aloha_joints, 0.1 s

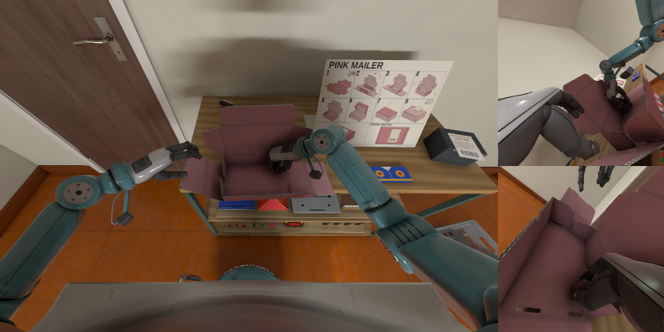R joints 36 22 -31 97 52 -76 -33, 494 -102 777, 2 0 -100, 39 92 0, 0, tips 16 38 124, 20 51 124, 2 48 124. L joints -3 43 -2 127 92 -35 -53, 429 166 904, 45 -51 -73, -39 62 -68, 59, tips 15 -10 124, 21 -84 125, 4 -84 125. Torso joints 258. Base. Head 0 56. Camera 158 0 1300, 56 0 -83, 0 -100 0
[-0.061, 0.745, -0.032, 2.219, 1.600, -0.619, -0.932, 0.61, 0.015, -0.010, 0.124, 0.021, -0.084, 0.125, 0.004, -0.084, 0.125, 0.621, 0.382, -0.538, 1.696, 0.911, -1.327, -0.583, 0.00, 0.016, 0.038, 0.124, 0.020, 0.051, 0.124, 0.002, 0.048, 0.124, 0.258, 0.000, 0.000, 0.000, 0.001, 0.979]

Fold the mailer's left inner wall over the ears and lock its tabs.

[0.078, 0.790, -0.126, 2.215, 1.442, -0.663, -0.859, 0.61, 0.015, -0.010, 0.124, 0.022, -0.084, 0.125, 0.004, -0.084, 0.125, 0.614, 0.378, -0.543, 1.677, 0.913, -1.317, -0.593, 0.00, 0.019, 0.069, 0.109, 0.020, 0.033, 0.114, 0.005, 0.039, 0.119, 0.257, 0.000, 0.000, 0.000, 0.002, 0.977]
